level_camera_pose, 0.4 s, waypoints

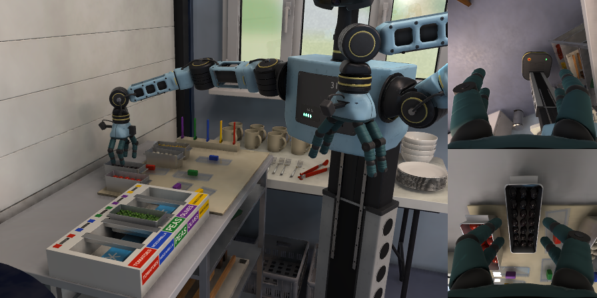R -356 525 1469, 1 100 0, 32 0 95, 63, tips 18 -40 131, 19 40 131, -19 40 132, -19 -40 131. L 242 280 792, 0 100 0, -66 0 75, 112, tips 19 66 131, 19 -66 131, -19 -66 131, -19 66 131. Base. Camera 619, 0 32 95, 100 -1 0
R411631617501600500532500595063t500500500i500500500m500500500r500500500 L561570448500600500434500575112t500500500i500500500m500500500r500500500 B500500500

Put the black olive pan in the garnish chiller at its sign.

R411638618501600500533500594063t500501500
